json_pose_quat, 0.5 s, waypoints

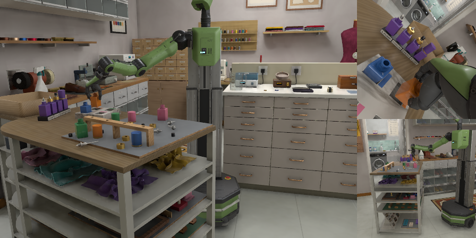R 401 -657 977, -25 5 -97, -26 -97 1, 39, tips 15 19 124, 24 73 126, 6 72 125, -10 43 56. Base. Camera 2114 -143 1260, -97 -2 -24, -2 100 -2
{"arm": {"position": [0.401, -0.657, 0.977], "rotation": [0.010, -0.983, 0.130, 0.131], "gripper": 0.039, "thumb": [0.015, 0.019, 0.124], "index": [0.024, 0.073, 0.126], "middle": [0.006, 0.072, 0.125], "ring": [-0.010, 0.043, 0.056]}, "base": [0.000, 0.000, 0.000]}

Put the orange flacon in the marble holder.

{"arm": {"position": [0.404, -0.659, 0.971], "rotation": [0.013, -0.983, 0.130, 0.128], "gripper": 0.024, "thumb": [0.016, 0.040, 0.119], "index": [0.023, 0.062, 0.123], "middle": [0.006, 0.062, 0.122], "ring": [-0.010, 0.044, 0.056]}}
